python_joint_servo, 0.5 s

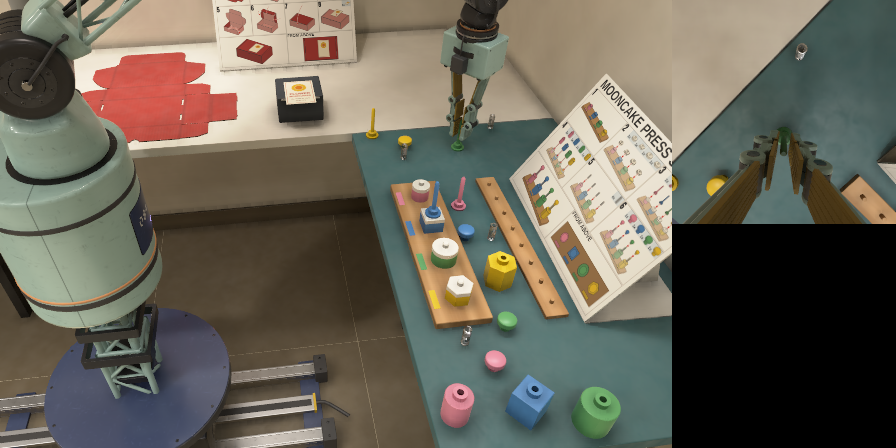R joints -13 53 89 0 38 -25, 881 194 859, 1 1 -100, 60 -80 0, 16. Torso joints 155. Base. Camera 417 -946 1627, 10 73 -67, 99 -14 0
arm.servo_j([-0.223, 0.922, 1.556, 0.007, 0.655, -0.431])
arm.gripper.move(0.016)
torso.move(0.155)
base.move(0.000, 0.000, 0.000)

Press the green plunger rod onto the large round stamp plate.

arm.servo_j([-0.221, 0.909, 1.555, 0.004, 0.673, -0.431])
arm.gripper.move(0.000)
